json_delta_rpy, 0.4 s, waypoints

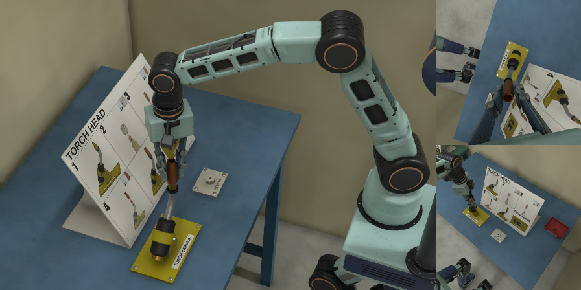R 511 156 1027, 0 1 -100, 78 62 0, 24. Camera -19 1188 2217, 27 -67 -69, -93 -38 0

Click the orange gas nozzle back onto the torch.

{"arm": {"position": {"x": -0.1, "y": 0.0, "z": -25.7}, "rotation": {"roll": -0.1, "pitch": -0.2, "yaw": -0.1}, "grip": 0.00}}
